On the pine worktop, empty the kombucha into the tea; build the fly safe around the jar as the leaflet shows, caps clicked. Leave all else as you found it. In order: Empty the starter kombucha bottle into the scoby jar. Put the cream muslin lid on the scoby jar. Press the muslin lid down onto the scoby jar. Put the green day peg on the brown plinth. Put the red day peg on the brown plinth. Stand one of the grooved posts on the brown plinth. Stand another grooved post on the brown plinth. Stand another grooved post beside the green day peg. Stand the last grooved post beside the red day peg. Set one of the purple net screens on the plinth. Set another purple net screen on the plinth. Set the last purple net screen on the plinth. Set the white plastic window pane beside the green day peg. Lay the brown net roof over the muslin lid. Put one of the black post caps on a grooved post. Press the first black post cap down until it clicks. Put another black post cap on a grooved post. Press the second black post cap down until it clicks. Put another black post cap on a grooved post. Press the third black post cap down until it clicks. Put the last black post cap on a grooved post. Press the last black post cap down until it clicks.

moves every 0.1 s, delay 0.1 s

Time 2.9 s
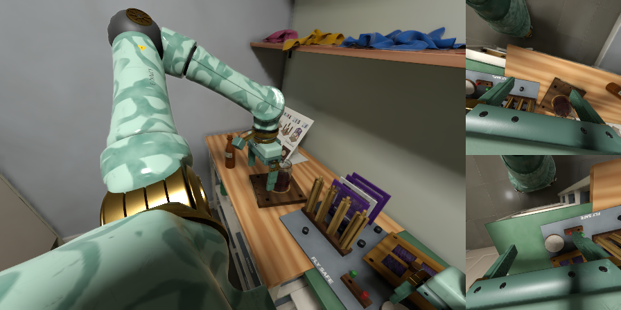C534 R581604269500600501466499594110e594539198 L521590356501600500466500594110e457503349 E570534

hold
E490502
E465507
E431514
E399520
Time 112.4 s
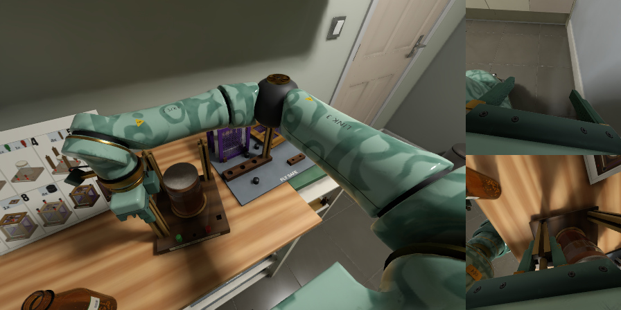C544 R451598303500600500471500596026e520541327 L443725156532571437407512467110e426614180 E473544

hold
hold
R500498500501500500517
R500499500
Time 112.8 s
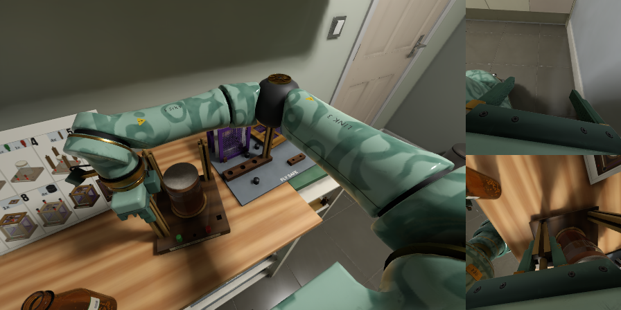C544 R451598303500600500471500596026e520541327 L443725156532571437407512467110e426613180 E473544

hold
hold
hold
R500495499
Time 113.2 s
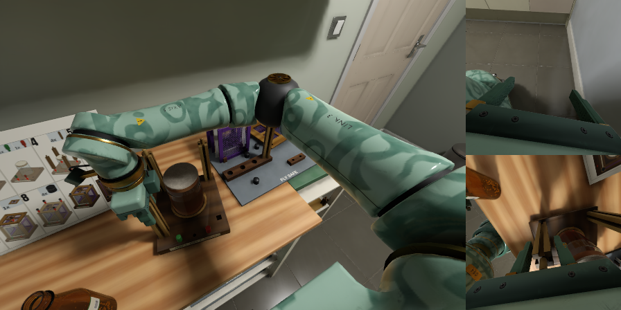C544 R451598303500600500471500596043e520541327 L443725156532571438407512467110e426614180 E473544

R500488499
R500477500
R500468500
R500463500
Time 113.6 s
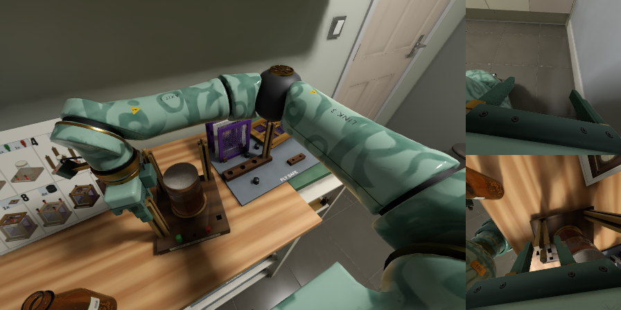C544 R451591303500600500471500596043e520537327 L443725156532571438407512467110e426614180 E473544

R501464500
R504468504
R509473508
R520477518500501500500
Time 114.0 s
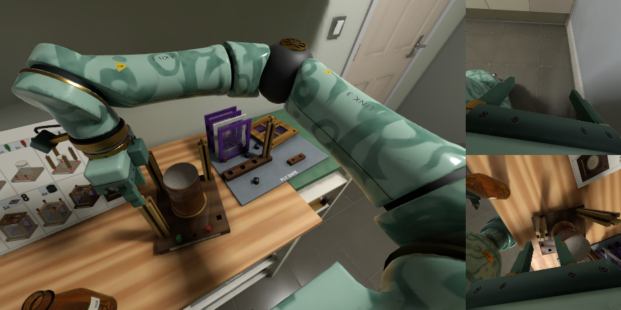C544 R452576304500600501471499596043e521528327 L443725156532571438407512467110e426614180 E473544

R530481526500502500500e533490511
R538485533e542495513
R541489536500502500500
R542491537500503499500
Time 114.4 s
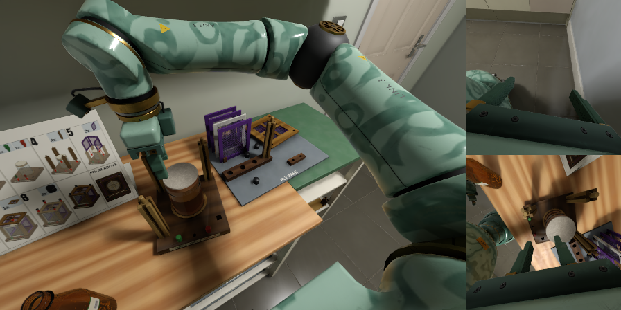C544 R468568317499600501473499596043e539523331 L443725156532571437407512467110e426614180 E473544

R542492537500503499500
R542492538500504499500
R541494538500505500500
R540497538500506500500
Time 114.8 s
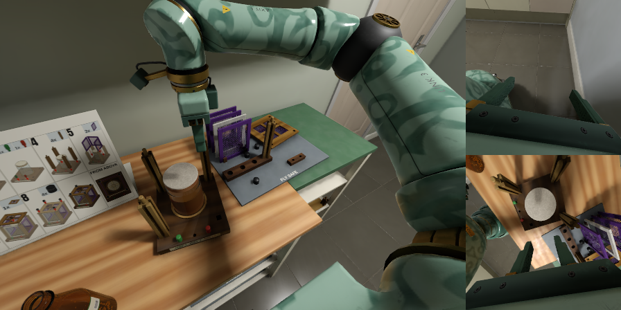C544 R485565333499600500479500598043e557521332 L443725156532571438407512467110e426614180 E473544

R539500538500507499500
R540504539500507499500
R540507539500506500500
R541508539500505500500
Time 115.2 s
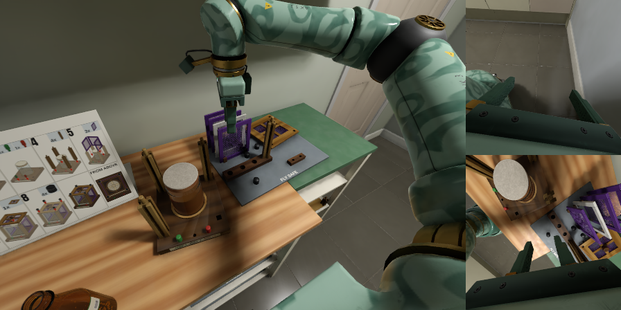C544 R502567350499600500488500599043e572522331 L443725156532571438407512467110e426614180 E473544

R540509538500504499500
R540510538501504499500
R539510538501504500500
R537510535501503500500
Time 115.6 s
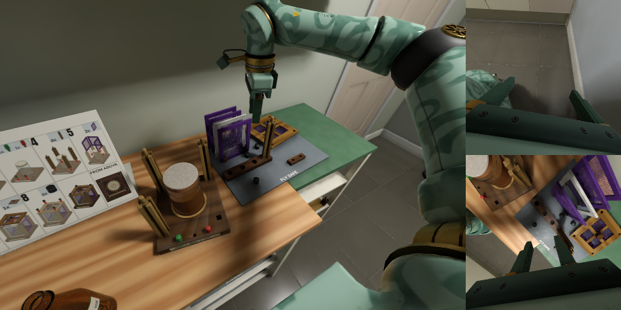C544 R519571366499600500494500600043e581525328 L443725156532571438407512467110e426614180 E473544

R532510530500503499500
R526509524500503499500
R520509518
R513507512501501500500
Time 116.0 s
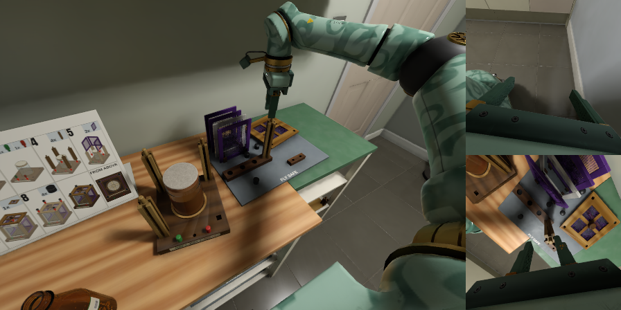C544 R531575376499600499498501600043e584527328 L443725156532571437407512467110e426614180 E473544

R507505506
R502503502
hold
hold
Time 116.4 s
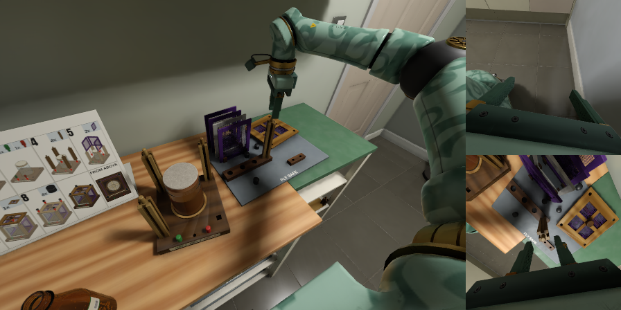C544 R533577378499600500498500600043e584528328 L443725156532571437407512467110e426614180 E473544

hold
hold
hold
R500506500
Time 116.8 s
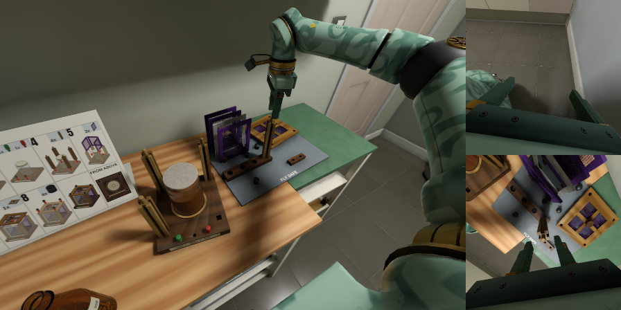C544 R532577378499600500498500600043e584528328 L443725156532571437407512467110e425614180 E473544

R500514500
R501523500
R501529500
R500532500
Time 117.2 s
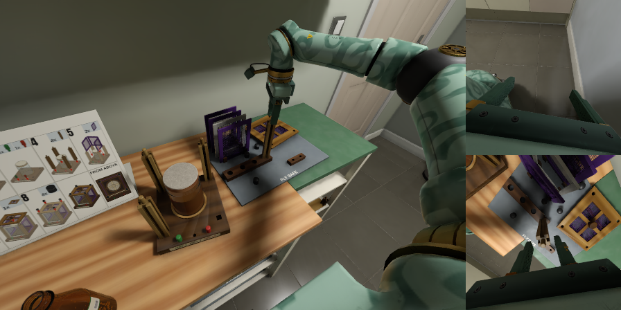C544 R533586378499600500498500600043e585532328 L443725156532571438407512467110e425614180 E473544

R500530500
R500524499
R500516499
R500508499
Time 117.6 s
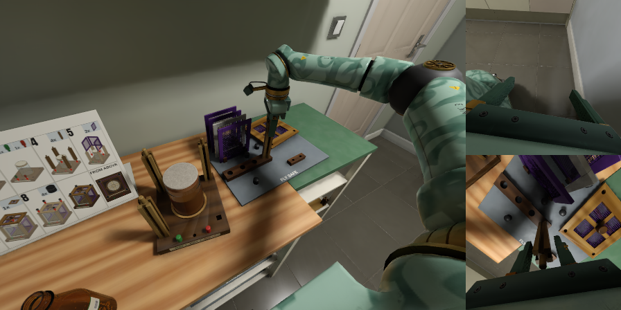C544 R532596378499600500498500600043e585537328 L443725156532571438407512467110e425614180 E473544

hold
hold
R501499500500500501460
R501499500500500500460
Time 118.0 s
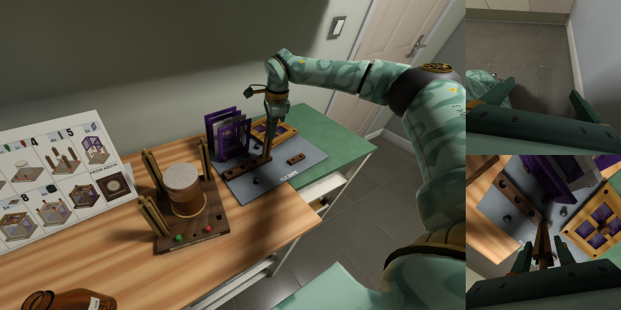C544 R532597379499600500498500600038e585537328 L443725156532571437407512467110e426614180 E473544

R500500500500500500462
hold
hold
hold
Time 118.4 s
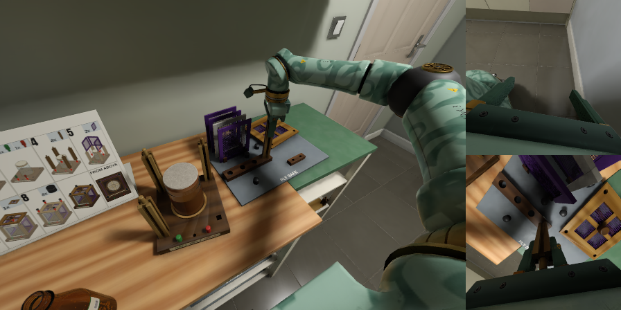C544 R532597379499600500498500600026e585537328 L443725156532571438407512467110e425614180 E473544

R500495500
R500489500
R500481500
R499475498
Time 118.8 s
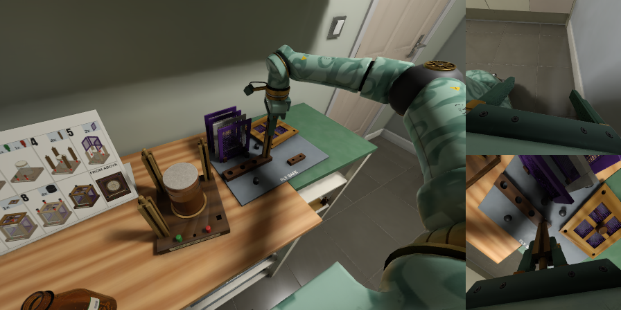C544 R532593379499600500498500600026e585535328 L443725156532571437407512467110e425614180 E473544

R495474492
R490476485500499500500
R483480474
R477483464500498500500
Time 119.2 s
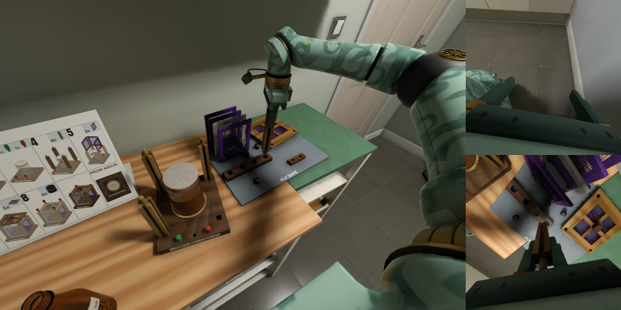C544 R530584374499600501497499600026e586532328 L443725156532571437407512467110e425614180 E473544

R472486458500497500500
R470490456499496500500
R470493456499494500500
R470495455499492500500
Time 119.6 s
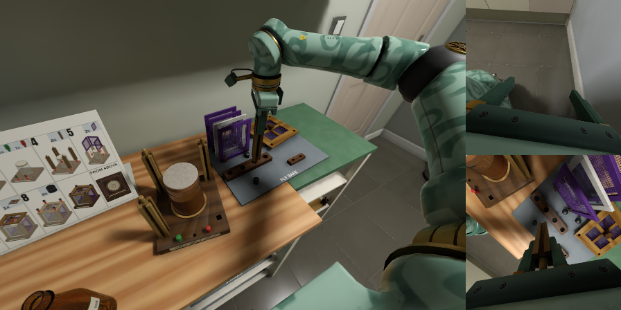C544 R518579357499600501493499600026e585529328 L443725156532571437407512467110e426614180 E473544

R470498454499490500500
R470501454499489500500
R470505455499490500500
R470507455499493501500
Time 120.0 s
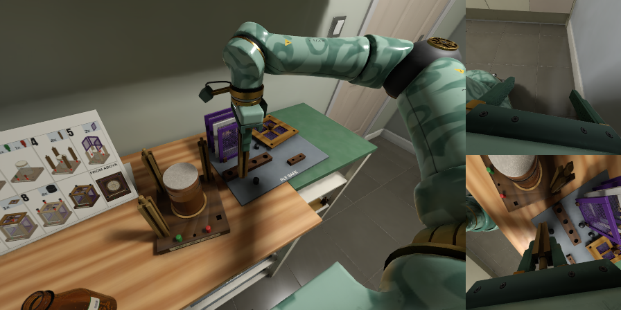C544 R504579336500600500477500597026e576529331 L443725156532571437407512467110e425614180 E473544

R471509457499495501500
R473511460500496500500
R477514466500497500500
R481515473499498501500
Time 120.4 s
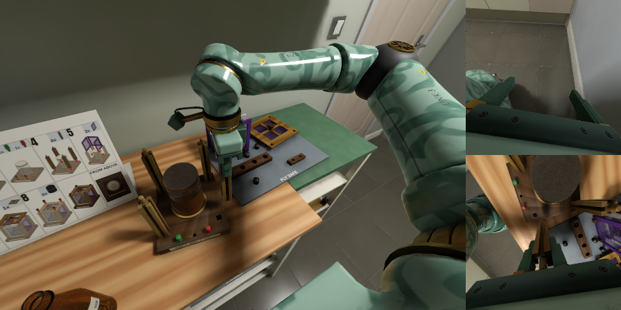C544 R493583321500600501471499596026e566530333 L443725156532571437407512467110e425614180 E473544

R488515483499499501500
R494515490
R498511496
R500507498
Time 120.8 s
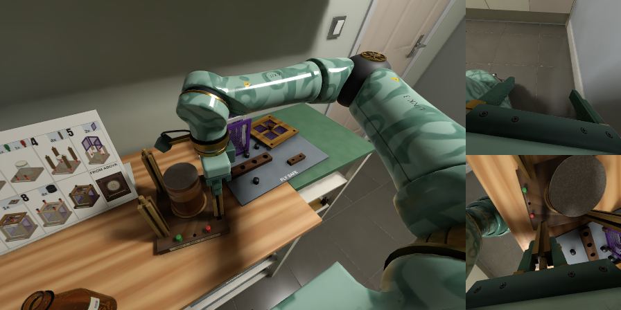C544 R489590315500600500470500595026e559535335 L443725156532571437407512467110e426614180 E473544

R500503500
R500501500
hold
hold
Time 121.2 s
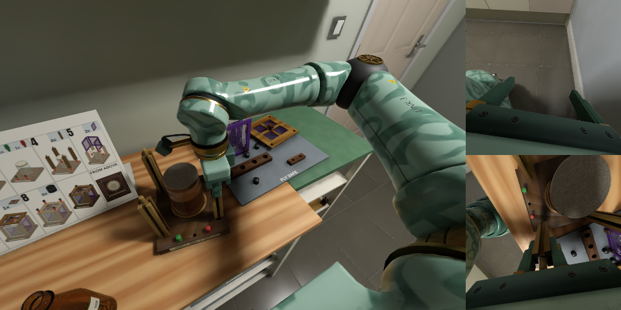C544 R489591315499600500470500596026e559536335 L443725156532571437407512467110e426614180 E473544

hold
hold
hold
R501503500
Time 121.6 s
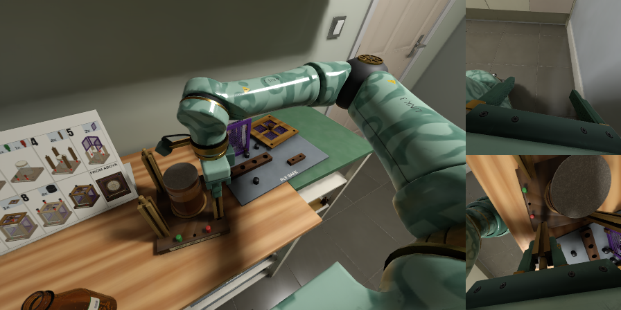C544 R489591315499600500470500596026e559536335 L443725156532571437407512467110e426614180 E473544

R502506500
R501507500
R500506500
R500506500
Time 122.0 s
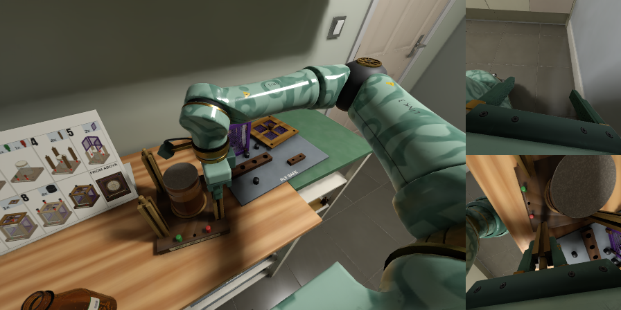C544 R489594315500600500470500596026e559537335 L443725156532571438407512467110e426614180 E473544

R500506500
R501506500
R500507500
R500506500
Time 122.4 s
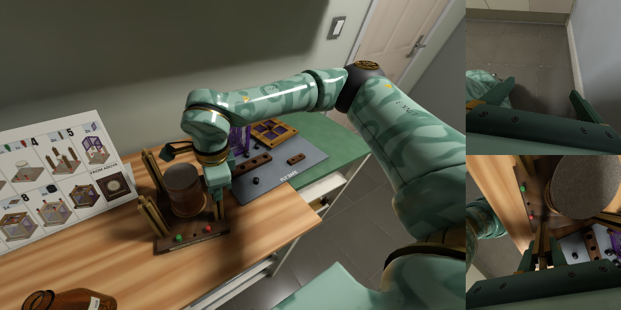C544 R489595315499600500470500596026e559538335 L443725156532571438407512467110e426614181 E473544

hold
hold
R501507500
R501511499
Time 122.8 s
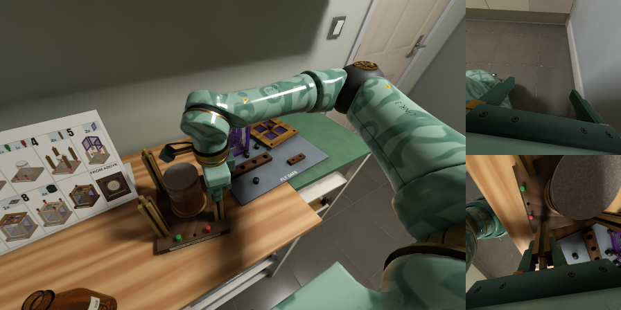C544 R489596315499600500470500596026e559539335 L443725156532571438407512467110e426614181 E473544

R501512499
R501511500
R501509500
hold
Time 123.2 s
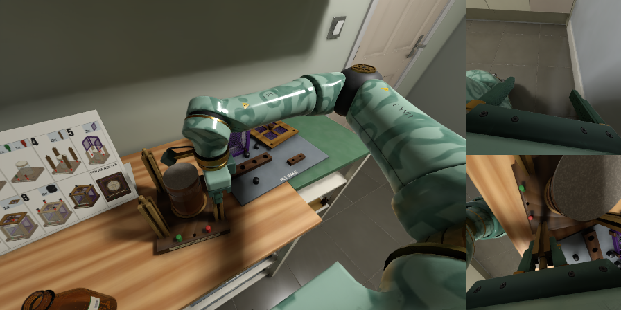C544 R489598315499600500470499596026e559540335 L443725156532571438407512467110e425614181 E473544

hold
hold
hold
R500503500
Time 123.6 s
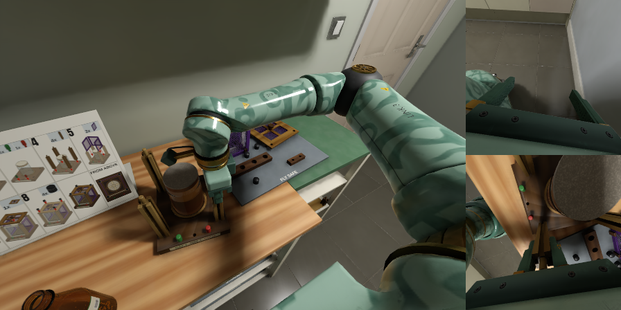C544 R489598315499600500470500596026e559540335 L443725156532571438407512467110e425614181 E473544

R500499500
R500498500
hold
hold
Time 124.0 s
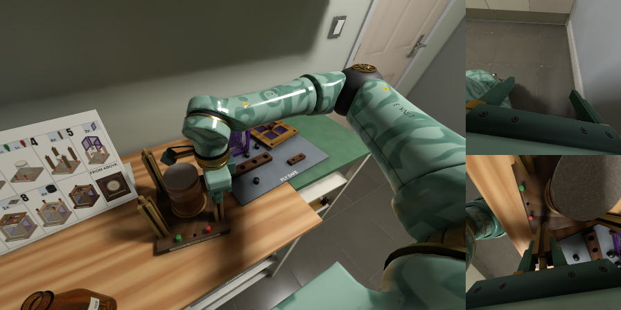C544 R489598315499600500470500596026e559539335 L443725156532571437407512467110e425613180 E473544

R501499499500500500517
R501500500
hold
hold
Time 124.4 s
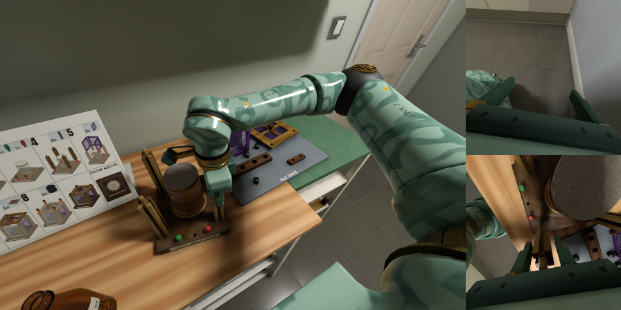C544 R489598315499600500470500596043e559540335 L443725156532571438407512467110e425614180 E473544

hold
R500494499
R500486500
R500475500
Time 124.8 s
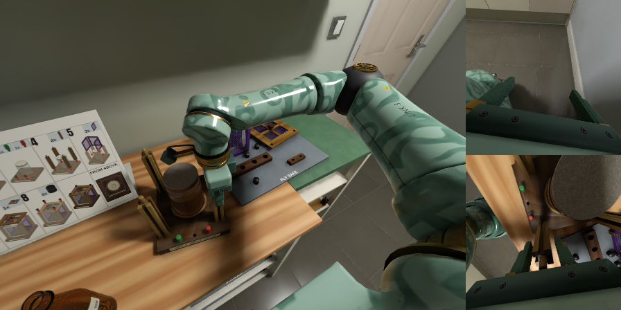C544 R489595315499600500470500595043e559538335 L443725156532571438407512467110e425614180 E473544

R500467500
R502463501
R506465504500502499500
R516476514500507499500e518490497
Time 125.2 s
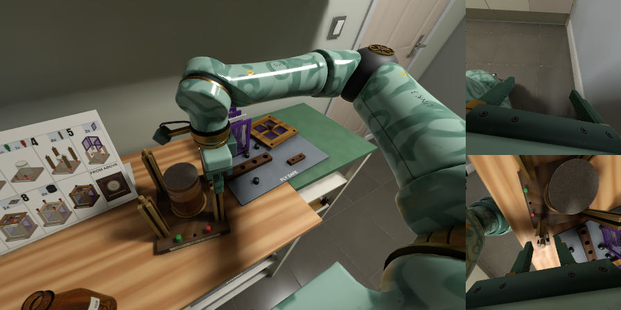C544 R490581316500600500471500596043e561530334 L443725156532571438407512467110e426614180 E473544

R526487523500512500500
R532492528500514500500
R532494527500514500500
R524496520500511500500
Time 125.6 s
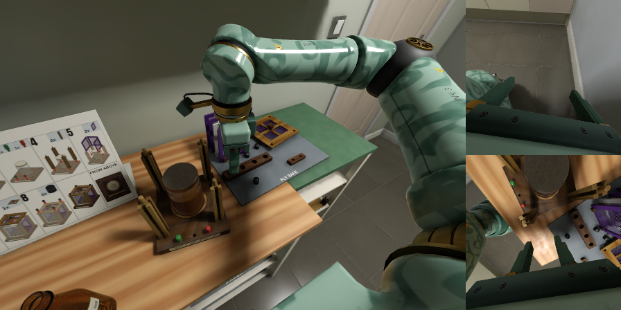C544 R501576324499600500487500599043e571529332 L443724156532571437407512467110e425613180 E473544

R515498513500507499500
R507498506
R502499502
R500500500501500500500
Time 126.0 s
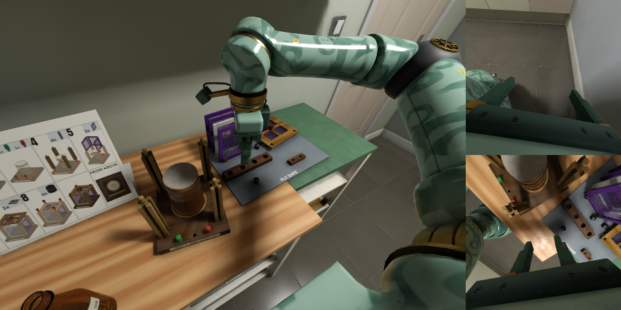C544 R507576329500600499496501600043e579529330 L443725156532571437407512467110e425613180 E473544

hold
hold
hold
B499497504
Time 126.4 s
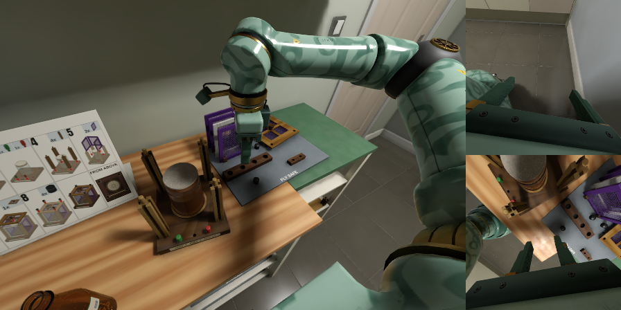C544 R506576329500600500496500600043e579529330 L443725156532571437407512467110e425613180 E473544

B498490516
B495480533
B493471549
B492463561
